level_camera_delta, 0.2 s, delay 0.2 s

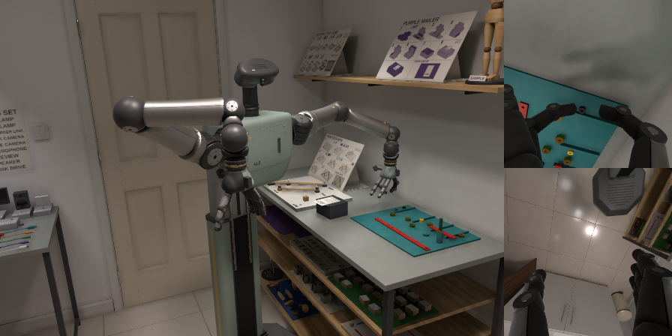R -62 449 1084, 0 100 0, 75 1 66, 126, tips 0 -75 145, 23 74 147, 0 74 147, -23 74 147. L 654 715 1945, -3 100 -2, 82 4 57, 29, tips 0 24 129, 23 -103 128, 0 -23 130, -23 -101 130. Base. Camera 800, -1 27 96, 100 5 0

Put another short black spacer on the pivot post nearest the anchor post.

R500500500 L552516484500533499501t500500500i500500501m500500501r500498498 B500500500
